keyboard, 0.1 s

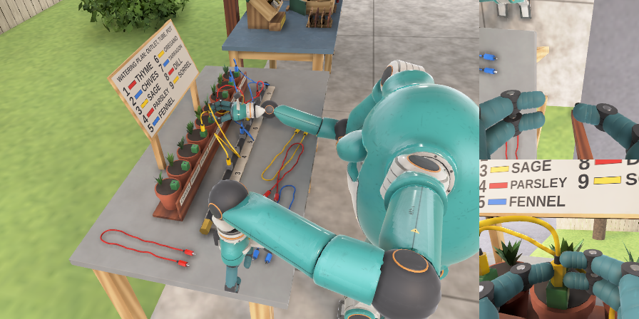R -185 797 1234, -100 1 6, 5 -4 100, 6, tips 0 -13 130, 12 9 130, -12 11 130. L -60 710 453, 0 100 0, -25 0 -97, 26, tips 0 22 130, 12 -21 131, -12 -21 130. Base. Camera 933, -5 65 76, 100 8 0

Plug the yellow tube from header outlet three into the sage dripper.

R> z20 thumb 0 -3 1 index 0 3 0 middle 0 3 1
